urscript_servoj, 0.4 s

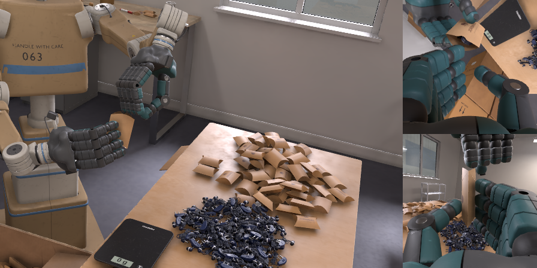R joints 60 6 28 120 -70 -21, 742 80 320, 22 94 27, 95 -26 14, 21, tips 0 -28 180, 43 19 184, 14 19 184, -14 19 184, -43 19 184. L joints 81 24 48 45 -101 -69, 778 143 424, 34 -42 -84, 2 90 -44, 16, tips 0 22 180, 43 -19 183, 14 -19 183, -14 -19 183, -43 -19 183. Torso joints 488. Camera 1932 -291 948, -79 44 -43, 43 90 12
servoj([1.0407, 0.0992, 0.4960, 2.0901, -1.2265, -0.3638]) # right
rq_move(221) # right
set_thumb([0.000, -0.028, 0.180]) # right
set_index([0.043, 0.019, 0.184]) # right
set_middle([0.014, 0.019, 0.184]) # right
set_ring([-0.014, 0.019, 0.184]) # right
set_little([-0.043, 0.019, 0.184]) # right
servoj([1.4139, 0.4129, 0.8462, 0.7866, -1.7593, -1.1998]) # left
rq_move(229) # left
set_thumb([0.000, 0.022, 0.180]) # left
set_index([0.043, -0.019, 0.183]) # left
set_middle([0.014, -0.019, 0.183]) # left
set_ring([-0.014, -0.019, 0.183]) # left
set_little([-0.043, -0.019, 0.183]) # left
set_torso([0.488])

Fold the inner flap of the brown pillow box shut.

servoj([1.0402, 0.0992, 0.4971, 2.0899, -1.2267, -0.3634]) # right
rq_move(244) # right
set_thumb([0.000, -0.017, 0.178]) # right
set_index([0.043, 0.015, 0.182]) # right
set_middle([0.014, 0.014, 0.181]) # right
set_ring([-0.014, 0.014, 0.181]) # right
set_little([-0.043, 0.015, 0.182]) # right
servoj([1.5282, 0.4268, 0.5282, 0.8723, -1.6354, -1.2637]) # left
rq_move(230) # left
set_middle([0.014, -0.020, 0.183]) # left
set_ring([-0.014, -0.020, 0.183]) # left
